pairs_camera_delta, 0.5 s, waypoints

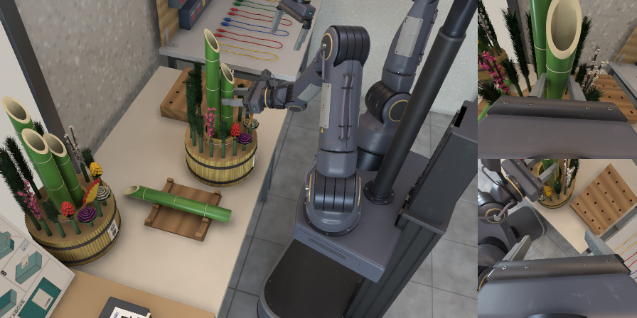R 148 -386 1323, -29 76 59, -55 -63 55, 110. L -33 -198 1331, -93 -6 37, 31 -70 65, 41. Base. Camera 1142, 3 -67 -74

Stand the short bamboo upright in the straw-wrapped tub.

R: position x=+0 y=+0 z=+0 | L: position x=+0 y=+2 z=+2 rotation rx=+0.2 ry=+0.3 rz=-0.3 grip=+15 | base forward=+0 left=+0 turn_left=+0.0
